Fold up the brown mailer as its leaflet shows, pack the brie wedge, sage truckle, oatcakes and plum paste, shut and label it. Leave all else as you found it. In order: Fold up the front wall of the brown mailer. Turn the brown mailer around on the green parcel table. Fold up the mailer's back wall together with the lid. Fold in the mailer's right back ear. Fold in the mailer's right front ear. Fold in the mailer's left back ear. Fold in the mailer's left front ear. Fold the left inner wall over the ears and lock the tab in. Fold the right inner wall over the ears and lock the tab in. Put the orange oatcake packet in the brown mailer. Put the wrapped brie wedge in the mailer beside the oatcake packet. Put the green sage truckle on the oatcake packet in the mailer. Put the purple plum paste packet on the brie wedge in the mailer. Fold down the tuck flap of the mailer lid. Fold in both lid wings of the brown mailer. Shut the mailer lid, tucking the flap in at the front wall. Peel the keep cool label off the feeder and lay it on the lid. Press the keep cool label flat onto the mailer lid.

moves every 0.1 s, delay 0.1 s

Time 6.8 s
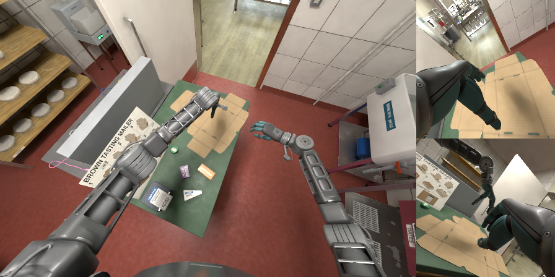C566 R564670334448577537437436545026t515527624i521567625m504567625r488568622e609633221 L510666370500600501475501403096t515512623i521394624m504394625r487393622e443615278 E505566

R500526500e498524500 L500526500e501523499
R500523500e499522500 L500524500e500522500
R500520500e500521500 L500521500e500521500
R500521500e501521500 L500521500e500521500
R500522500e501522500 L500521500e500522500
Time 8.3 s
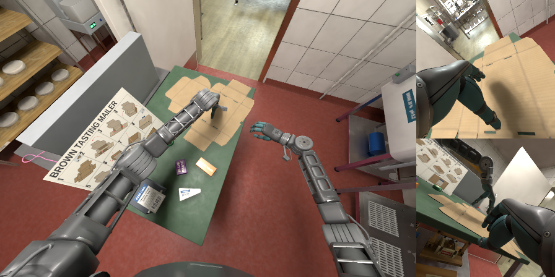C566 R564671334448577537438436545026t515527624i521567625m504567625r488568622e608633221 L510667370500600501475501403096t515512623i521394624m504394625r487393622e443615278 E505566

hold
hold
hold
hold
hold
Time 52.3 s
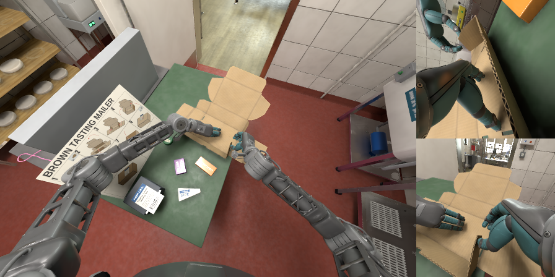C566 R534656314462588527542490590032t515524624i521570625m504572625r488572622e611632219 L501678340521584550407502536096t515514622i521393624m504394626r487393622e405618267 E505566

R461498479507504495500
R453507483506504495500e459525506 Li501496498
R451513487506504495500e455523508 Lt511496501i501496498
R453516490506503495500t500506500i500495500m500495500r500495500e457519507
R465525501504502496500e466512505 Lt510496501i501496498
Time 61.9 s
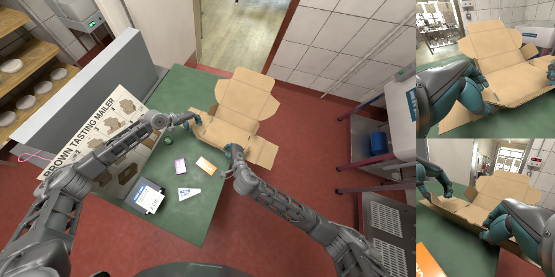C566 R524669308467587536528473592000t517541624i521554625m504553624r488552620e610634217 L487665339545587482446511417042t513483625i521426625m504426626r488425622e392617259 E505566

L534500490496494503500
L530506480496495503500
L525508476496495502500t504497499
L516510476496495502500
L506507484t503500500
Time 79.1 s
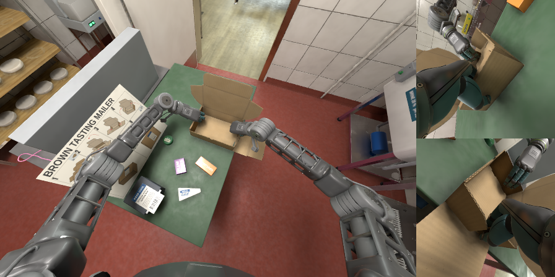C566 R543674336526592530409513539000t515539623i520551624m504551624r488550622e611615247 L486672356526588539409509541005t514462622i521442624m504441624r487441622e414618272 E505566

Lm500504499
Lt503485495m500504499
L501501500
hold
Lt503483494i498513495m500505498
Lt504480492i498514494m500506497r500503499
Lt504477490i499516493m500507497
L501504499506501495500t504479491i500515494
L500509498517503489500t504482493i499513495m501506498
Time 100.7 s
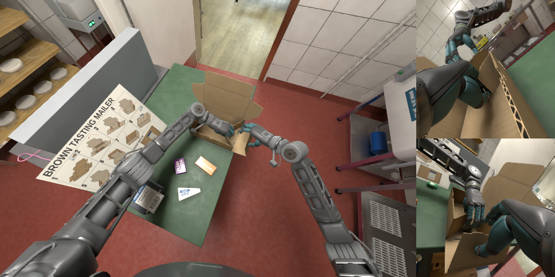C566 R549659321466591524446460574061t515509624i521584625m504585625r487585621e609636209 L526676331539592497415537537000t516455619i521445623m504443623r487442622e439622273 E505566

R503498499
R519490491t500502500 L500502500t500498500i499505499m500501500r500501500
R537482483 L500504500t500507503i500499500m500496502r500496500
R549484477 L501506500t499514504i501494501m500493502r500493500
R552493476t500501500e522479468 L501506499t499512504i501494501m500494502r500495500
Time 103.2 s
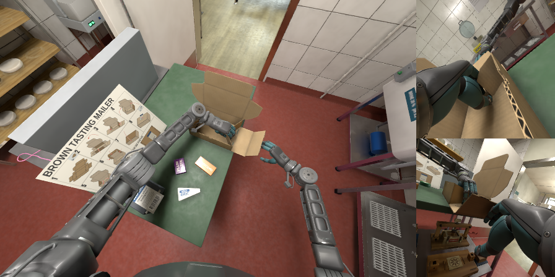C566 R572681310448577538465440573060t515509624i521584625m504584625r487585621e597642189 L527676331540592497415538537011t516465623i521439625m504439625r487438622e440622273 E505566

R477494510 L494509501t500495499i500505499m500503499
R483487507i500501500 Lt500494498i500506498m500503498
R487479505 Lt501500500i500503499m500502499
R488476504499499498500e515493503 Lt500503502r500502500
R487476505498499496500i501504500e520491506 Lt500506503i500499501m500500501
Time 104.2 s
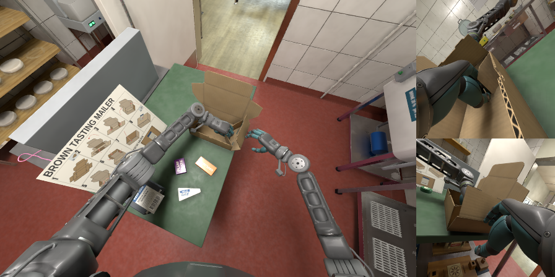C566 R556664318456584532456449574060t515509624i521584626m504584625r487585621e606638197 L526677331539592497415537537000t515457621i521442625m504442625r487446622e440622273 E505566

R479489511498493491500 L500504498t500508503i500499500
R482493510499494492500i500502500
R488495507499495494500
R494498503i499501499
hold
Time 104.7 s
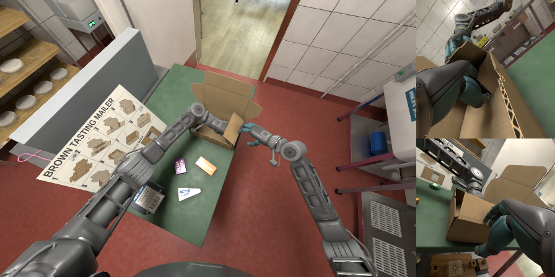C566 R548660322464590525442458570061t515509624i522586626m504584625r487585621e607637210 L526677331539592497415537537001t515458622i521441625m504442625r487446622e440622273 E505566

R499501499i499500499
hold
L500503498
Ri500499500 L500498498t500509502i500498500m500498500r500497500
L497493500t500511502i500496500m500496500r500496500
L485492507t500510502i500495501m500494501r500492500
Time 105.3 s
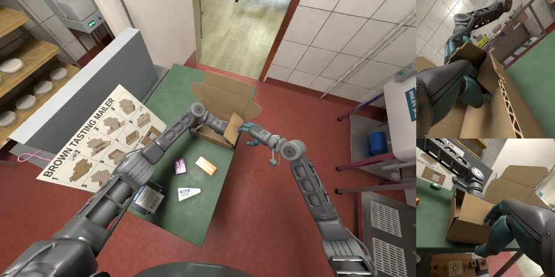C566 R547660322464590525442458570061t515509624i521585625m504584625r487585621e607637211 L526676331539592497415537537004t515460622i521441625m504441625r487446622e439622273 E505566

Ri501499501 L475493514t500506501r500494499
L475498514i500497500m500498500r500492499
L482502510
L491503504i500499500r500497501
Li500501500
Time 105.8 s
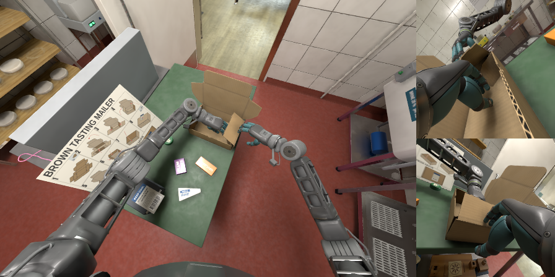C566 R547660323464590525442458570060t515509624i521585626m504584625r487585621e607637210 L517675336539592497415537537020t515470624i521435625m504436625r487435621e436620275 E505566

Li500501500r500501500
Ri500499500 L500500500
L498499501502499501500t500507500i500493500m500492500r500493500
L489496506507496505500t500519500i500481500m500482500r500485501
L480494510512493510500t500519500i500482500m500482500
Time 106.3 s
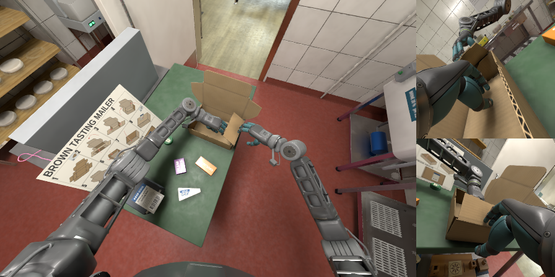C566 R547660322464590525442458570060t515509624i521585626m504584625r487585621e607637210 L516675336539592498415537537023t515472624i521434625m504434625r487433621e435620275 E505566

L475495513515491512500m500488500r500488500
R499502500501499500500 L476499514515491512500r500493499
R497503501504497501500 L477505515514491511500e473496497
R494504504508495502500 L481508514513493510500
R489503509508493501500 L487512508508496506500
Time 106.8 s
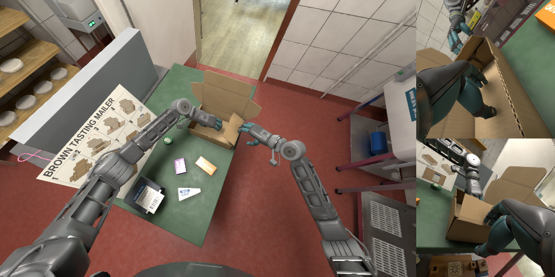C566 R547660323463589527442456568060t515509624i521584626m504584625r487585621e607637210 L504674344519595525405511530060t515491624i521416625m504416625r487416622e420620272 E505566

R486501513507493499500 L496513503503498502500
R485498516503492494500 L499510500
R484498516499493488500 L499507500
R483499515497494484500i500501499
R484502512497496483500 Lt502499500
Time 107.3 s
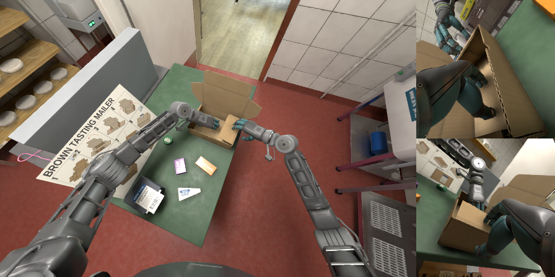C566 R540660329465589529431455556060t515509624i521583626m504584625r487585621e604637219 L501677346512594533404503526060t513491624i521416625m504416625r487415621e417620271 E505566

R491502507499498489500
Lt503499501
Ri500500501
hold
Lt504499501
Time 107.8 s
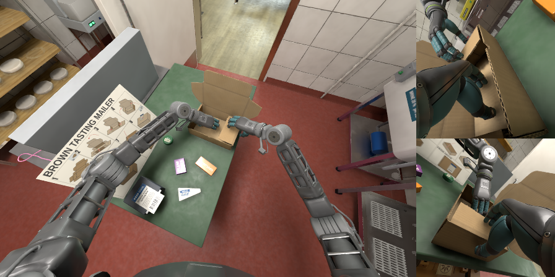C566 R537660332478594526422467554060t515509624i521585625m504584625r487585621e602635228 L501676346512594533404503526060t514491624i521416625m504416625r487415621e417620271 E505566

hold
Lt504499500
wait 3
R498503501498500494500 Lt504500500
R497506504497500489500
R495506505498500487500
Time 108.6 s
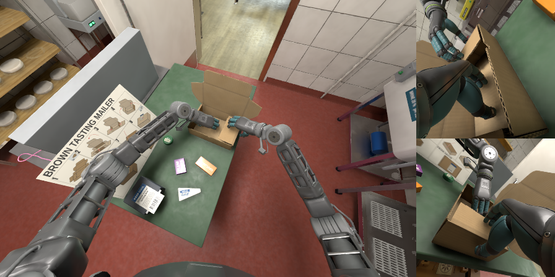C566 R537661332481595525422470554060t515509624i521585626m504584625r487585621e602635228 L500676347512594533404503526060t514491624i521416625m504416625r487415621e417620272 E505566

R496508503500500487500t500505500i500495500m500495500r500495500 Lt505499501
R497509501502498489500
R498510502504496491500t500505500i500495500m500495500r500495500
R500511501505494492500t500504500i500501500m500495500r500495500
R502511500506494493500t500504500m500495500r500495500
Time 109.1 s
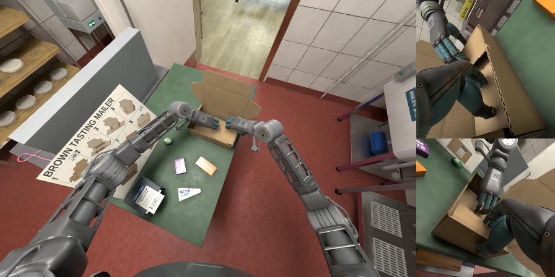C566 R535665334499596526416485552051t515514624i521580626m504579625r488580621e600634234 L500676347512594533404503526059t515490625i521416625m504416625r487415621e417620271 E505566

R504510499505494494500t500499500i500499500m500501500r500495500
R504509499505495494500t500506500i500494500m500499500 Lt505500500
R504508499504496495500
R504507498504497496500t500506499i500494499m500497500r500498500
R504505498503497497500t501506499i500493499m500496500r500496500
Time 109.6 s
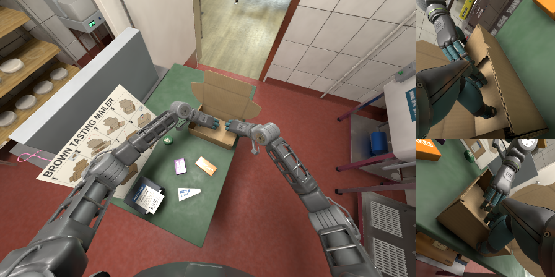C566 R537669335506593536410490542045t515518625i521579626m504577625r488574621e602633233 L500676347511594533404502526059t515490624i521416625m504416625r487415621e417620271 E505566

R504504498503497497500
R504503498503498498500t500504500i499494500m500497500r500497500 Lt505501500
R504503498503499498500i499494500r500498500
R504503498503500499500t500503500i499493500m500498500r500498500
R503502499503500499500t500503499i500493499m500497499r500497500
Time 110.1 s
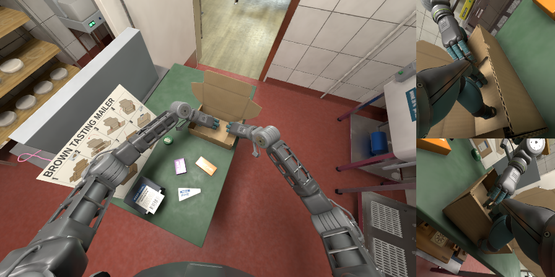C566 R538670335509591541408492538034t515525624i521575625m504572625r488569621e603633231 L500676347512594533404503526059t515490624i521416625m504416625r487415621e417620272 E505566

R504501498503500499500t500504499i500493499m500496499r500497500 Lt505501501
Rt500505499i500492499r500497500
R504500498502500500500t500505499m500497500
R503499498503500500500t500505499i499492499m500497500
R503499498t500506499i499492498m500496500r500498500
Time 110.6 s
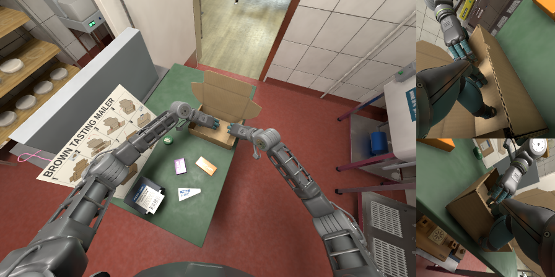C566 R540671334510589545408491537025t516530623i521570625m504568624r488565621e604633229 L501676347512594533404503526059t515490625i521416625m504416625r487415621e418620271 E505566

Rt500507499i500491498m500496499r500498500
R502499500500500500500t501507499i500490498m500495499r500497500
Rt501509498i500489498m500495499
Rt501510497i499488497m500494499 Lt505502500
Rt501512496i499487497m500493498r500497499
Rt501514496i499486497
Rt501515495i500486496
R502498500t501516495i500485496m500493498
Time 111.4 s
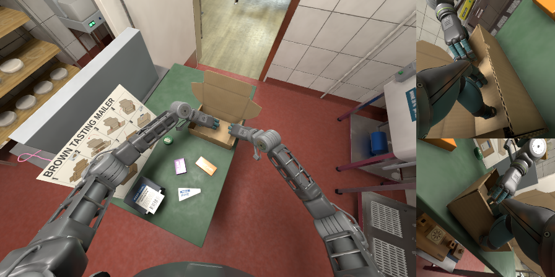C566 R540671334510588547408491537019t516533623i521568626m504566625r487563622e605633228 L500676347512594533404503526059t515490624i521416625m504416625r487415621e418620272 E505566

Rt501517494m500492497
hold
Rt501520493i499483495m501491497r500497499
Rt502521492i499482495 Lt505502500
hold
Rt502523491i499481494m500491497
Rt502524490m500490496r501497499
Rt502525489i498480493 Lt505502501
Rt502526489 Li500499500
hold
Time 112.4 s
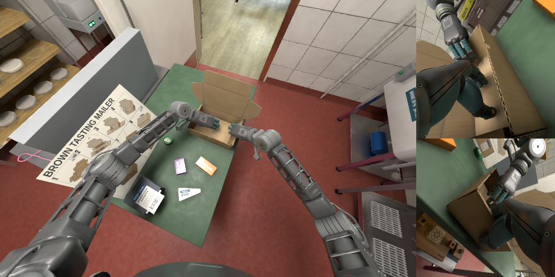C566 R540671334510588547408491537018t516533623i521567626m504565625r488562621e605633228 L501676347512594533404503526060t515491624i521416625m504416625r487415621e418620272 E505566

hold
Rt502527488i499479493m500489496
Lt506502500
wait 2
R502497500501499502500t502522491i500482494m501491496 L499508498
R502497499502498503500t501519493i500484495m501491497r500498500
R503497499502498504500t501517494i500485495m500492497
R502496499502498505500t500515495i499486496m500493497 L499509498i500501500
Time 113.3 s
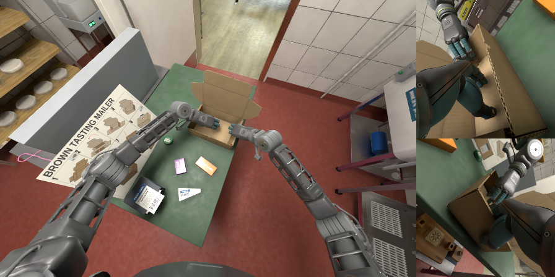C566 R540670334507587548407488535018t516533623i521567626m504565626r488562622e606633228 L501676347512594533404503526060t515491624i521415625m504416625r487415621e418620271 E505566

R502496499502498505500t500514495
R502496499502498505500t500513495i499487496
R502496499502497505500t500513496 L499509498
R503495499503497505500t500512496m500493497
Ri500488496
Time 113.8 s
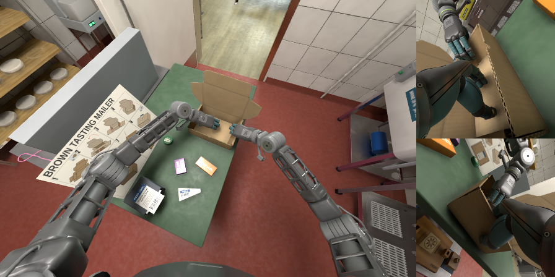C566 R540670334498586551407480530018t516533623i521567626m504565626r488563622e608632226 L501676347512594533404503527060t515491624i521416625m504416625r487415621e418620272 E505566

R502496500501500502500i500488497
hold
Rt499511497
Rt500514495i499486496m501492497r500497499
Rt501524490i499481493m501490495r500495498
Rt501526489i499480493m500489496 Lt505501501
R502497499502499503500t501527488i499479492m500488495
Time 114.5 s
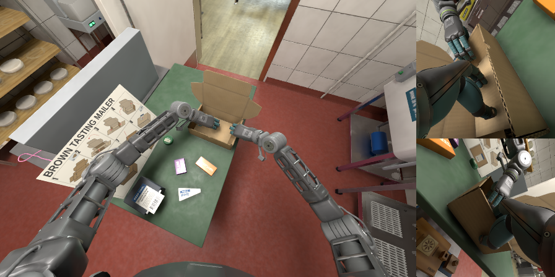C566 R540670334496586551407478529017t516534623i521567626m504565625r487562622e609631226 L501676347512594533404503527060t515491624i521416625m504416625r487415621e418620272 E505566

R502497499503497505500i499479493
R502497499503496506500
R502496499503497507500
R502496499503497507500 Lt501499500i500502500m500501500
R502496499503497507500 Lt500493500i500504500m500502500
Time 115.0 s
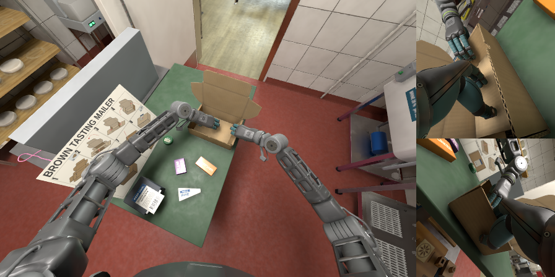C566 R540670334488583554408471524016t516535623i520567626m504565626r487563622e610631225 L501676347512594533404503526060t515491625i521416625m504416625r487415621e418620272 E505566

Lt500492500i500505500
R501495500502499503500t501524490m501487494r501494498
Lt501494500i500504500
R500496500 Lt501497500i501503500m500499500
Li501502500
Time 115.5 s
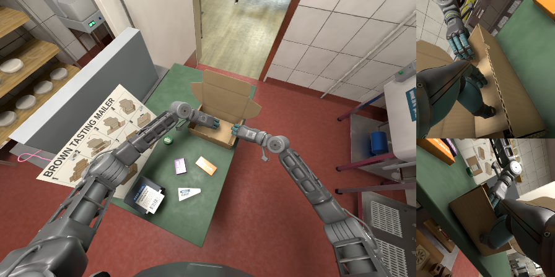C566 R541669334482581555409465521014t516535622i520565626m504564626r487563622e610631224 L501676347512594533404504526057t513489625i520416625m504418625r487415621e417620271 E505566

Lt502499500
Rt501522491i500483493m500490495 Lt502500500i501501500m500499500
R499499500t500510497i500492498m500495498r500498499
R498501500t500499500i500501500m500501500r500501500 Lt502501500i501500500
R496503500496501498500t500498500i499503500m500503500r500503500
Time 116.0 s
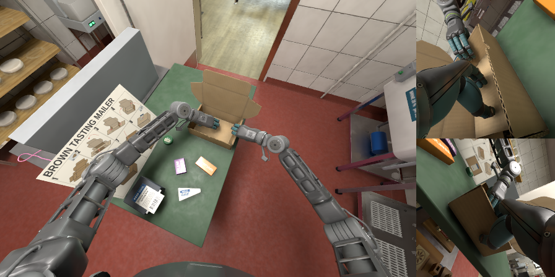C566 R541669334482581556409465521015t516535623i521565626m504563626r487562622e610631224 L501676347513594533404504526057t513489624i520416625m504416625r487415621e417620271 E505566

R494505501490504493500t499497500i499505500m500505500r500505500
R493506502485506490500t499490500i500511500m500511500r500510500
R493508502484507489500t499494501i501502500m500503500r500504500
R494509502484507489500t499497501i501492499m500494499r500494500
R495508502484507489500t500499501i500493500m500494500r500494500
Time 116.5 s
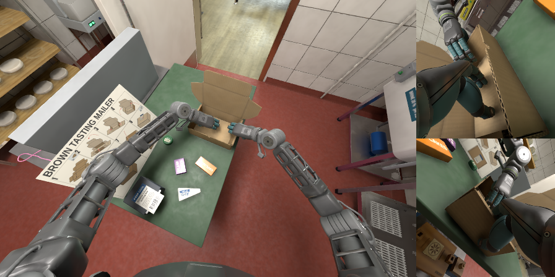C566 R539671335495591542407480532034t515524623i521573626m504572626r487571622e608630231 L501677347512594533404503526057t512489624i521416625m504416625r487415621e418620271 E505566

R497505501488506492500i500493500m500495500r500494500
Ri500494500m500495500r500494500
R500501498500500500500t500501500i500493500m500495500
R502499498502498503500i500493500m500495500r500494499
R503499498503498504500i500497500m500495500r500494499
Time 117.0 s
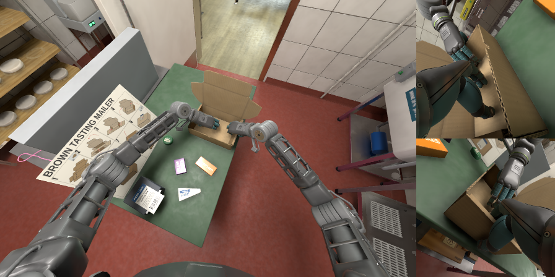C566 R538674335508596527409496541024t515522625i521560626m504561625r487560622e603629238 L501677347512594533404503526057t512489624i521416625m504416625r487415621e418620271 E505566

R503499497504498505500i500499499m500495500r500494500
R503499497504498505500t500504499i500494498m500499499r500499500
R505499497504498505500t501517496i499488496m500496497r501497499
R505499497504498505500t503528492i499481493m500493496r501494497
R505498497504498505500t503532488i498477490m500490495r501493497
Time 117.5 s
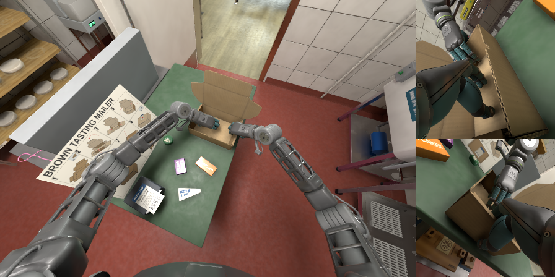C566 R538673334499594533408486537019t515525624i521559626m504559625r487557622e606630234 L501677347512594533404503526057t512488624i521416625m504416625r487415621e418620271 E505566

R505498498504498505500t503530489r501492497
R505497498504498505500t503530489i496476490m501489496
R504497498t502529489i495476490
R503497499502500502500r501492496
hold
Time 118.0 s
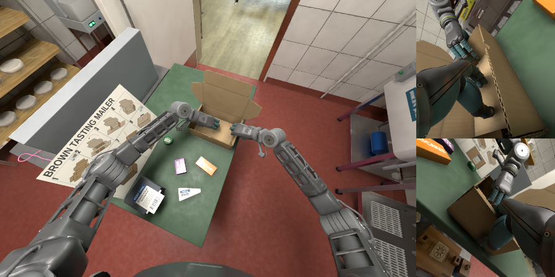C566 R539673334490592538408476533012t516530624i523557626m504556625r487556622e608630230 L501677347512594533404504526057t512488624i521415625m504416625r487415621e418620271 E505566

hold
hold
hold
hold
hold
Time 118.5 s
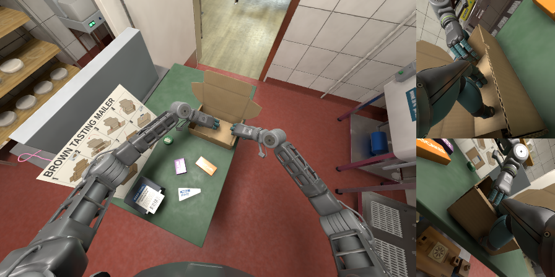C566 R539673334489591539409476533010t516530623i523555626m504555625r488555622e608630230 L501677347512594533404504526057t512488624i521415625m504416625r487415621e418620271 E505566

hold
hold
hold
R503497499503501497500
R503497498506501494500
R504497497508502493500
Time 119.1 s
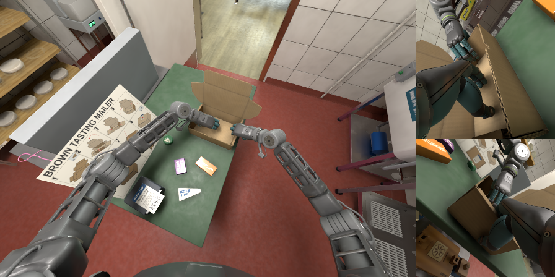C566 R539672334492591541408477533009t516531623i523555626m504555625r488555622e608630230 L501676347513594533404504526057t512488624i521415625m504416625r487415621e418620271 E505566

R505496497508502493500
R505497498506501495500
hold
Rt501526490i496478489
hold
R505497500
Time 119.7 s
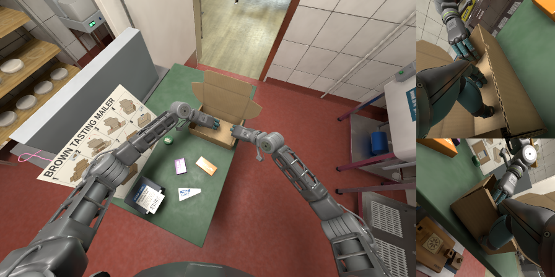C566 R540672333499588548407481532009t516531623i523555626m504555625r488554622e609631227 L501676346513594533404504527057t512487624i521414625m504416625r487415621e418620271 E505566

R506496499502499502500
R505495499503498505500t501527489i497478490m500491496
R506496498504497506500
R506495499504497506500
R506495499503498505500
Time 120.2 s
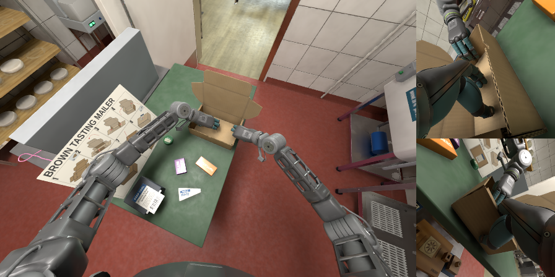C566 R540672333493586550407476529004t516533623i521551625m504552624r488553621e611630226 L501676346513594532404504527056t512486624i521414625m504416625r487415621e418620271 E505566

hold
Rt502530488i499480491m501494497
R501494499
hold
hold
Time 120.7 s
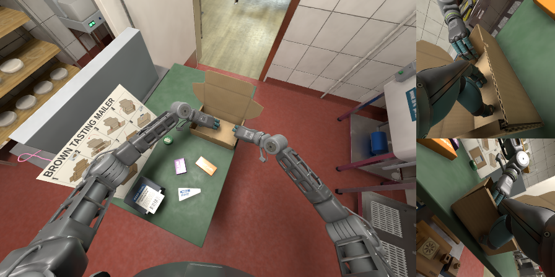C566 R541672333492586551408474529005t515531624i520550625m504551624r488553621e611629225 L501676346513594533404504526055t512484624i521413625m504416625r487415621e418620271 E505566

R499497499507500496500t502529488i499481491m500495497r500496499
R499500499511502490500t501526490i499483492m500496498r500497499
R498502499514503486500t501524491i499484492
R498504500513504486500t500522492i499485493r501495498
R499507500509503491500t500521493m500496498r501496498
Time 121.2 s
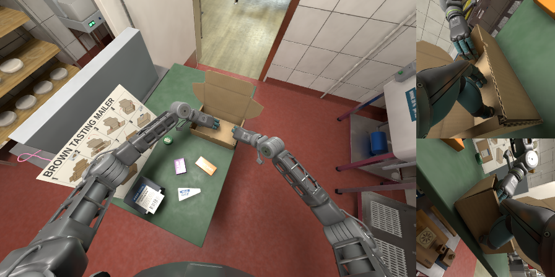C566 R542673333504580560406483530005t515532624i521550625m504552625r487553621e610632223 L501677347513594533404504526058t511488624i520414625m504416625r487415621e418620271 E505566

R500508500t499520493i498486494m500497498r501497499
R501509499502500498500
Rt498520493m500498499
hold
hold
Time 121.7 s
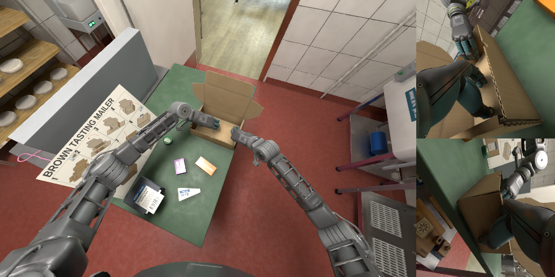C566 R542673334511576564406487531005t517531624i526549625m504551624r488552621e607635221 L501677347512594533404504526058t511488624i521415625m504416625r487415621e418620271 E505566

R501513499t497518494i494488494
R501516499t496514496i494489495m500499500r500498499
R501519498t499512497i496494497m500499499r500499500
R501522499t500511497i499494498
Rt501510497i500495498
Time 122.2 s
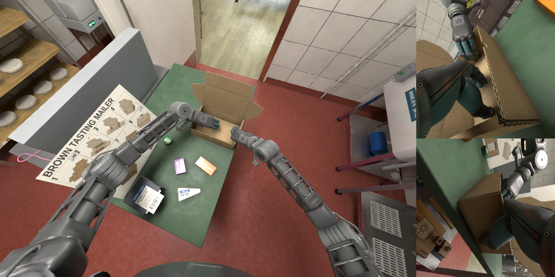C566 R541674334511576564406487532005t515530624i521549625m504551625r488552621e607635221 L501677347512594533404504526058t511489624i521415625m504416625r487415621e418620271 E505566

R502521498t501509498
Rt501508498i499496498m501500500
hold
Rt500508499i500496499
hold
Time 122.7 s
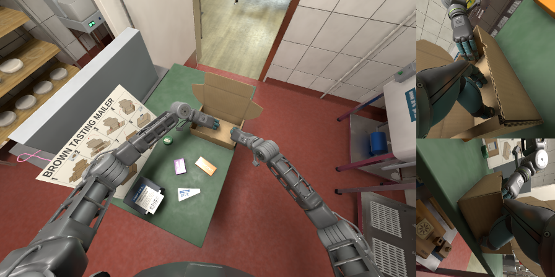C566 R541674334511576564406487532006t515529624i520549625m505551624r488551621e607635221 L501677347512594533404504526058t512489624i521415625m504416625r487415621e417620271 E505566

R502520498t501509498m499500500 L497506498
R502516498t502516495i499492496m499498499 L496501496
R502511498t502521493i498489495m500496498r500498499 L495496492
R501507498 L491495482
R500503498 L489497475t501502500m500499500
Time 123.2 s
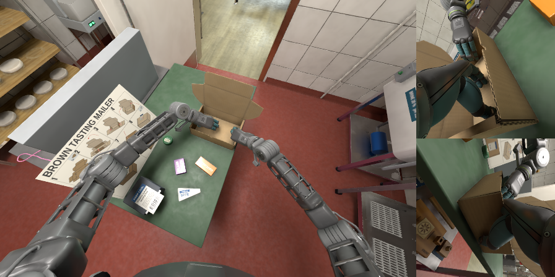C566 R542674334511577563406488532005t515531624i521550625m504551624r488552622e607634221 L500676345512594532404503526058t514489624i521416625m504416625r487415621e416620271 E505566

R497502494503497498500 L488500473500498500500
R495503491503495499500 L490500476500495500500
R493504488502493499500 L491501477499493500500
R493505487501493499500 L492501477499493499500t501500500
R492505486501493500500 L491502477500493499500
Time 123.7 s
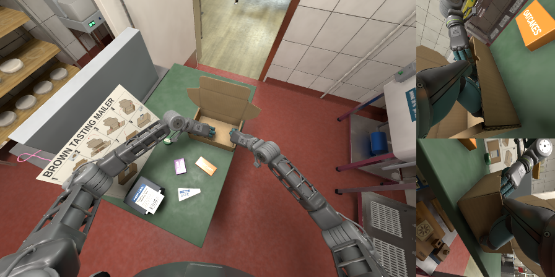C566 R539673331508575566404488524005t514531624i520550625m504552624r487552622e609633221 L495675333510594533402504519060t514491624i521416625m504416625r487415621e404622263 E505566

R492506486501493500500 L491502478500494500500
R493506487500494499500 L493502481500495500500
R495506490500496499500t502515496i500490496m500497499 L495501486500496500500
Rt501505499i500497499m500499500r500499500 L496501492
R499506494t500499500i500501500m500501500r500501500
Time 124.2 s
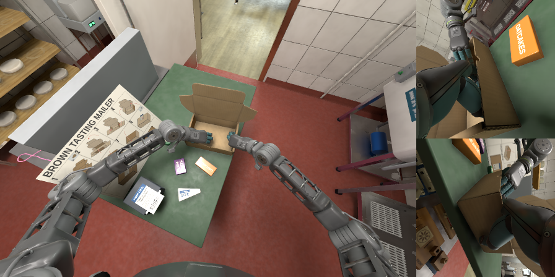C566 R536673327501574567402488515005t514531624i520551626m504552625r487552622e613630222 L491675324507594534401504510060t515491624i521416625m504416625r487415621e396623256 E505566

Rt500497500i500504501m500503500r500503500 L500501498
Rt500495500i500505500m500505500r500504500
Rt501484500i499523499m500516500r500520500
R500506497t501488500i500519500m500514500r500517500
Rt501495500i500515499m500513500
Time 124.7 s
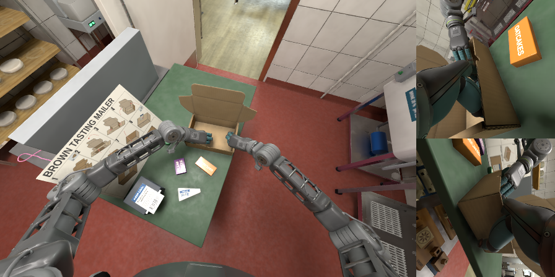C566 R536673327501575566402488515029t515520624i520565626m504563625r487565622e613630221 L491675324507594534401504510060t515491624i521416625m504416625r487415621e396623256 E505566

Rm500508500r500506499
hold
Ri501501500
hold
hold
Lt501501501
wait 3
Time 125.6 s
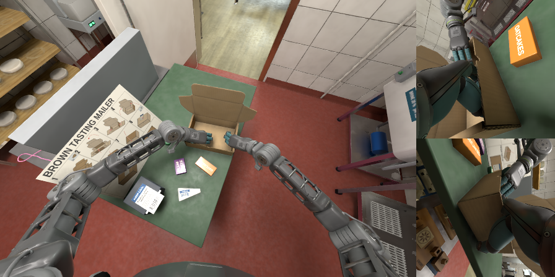C566 R536673327501575566402488515041t515519624i521574625m504574625r487575621e613630221 L491675324507594533401504510061t515492625i521416625m504416625r487415621e396623256 E505566

R500505497 Lt501499500
R500501497e497499496 L499497498e498494500
R500494497e497491496 L499490498t501499499e498487500
R499485498e499483497 L500481499t500499499e499480500
R500476500e501478499 L501474501e499477500
R500473500e501477500 L501472502t499500500e499476501
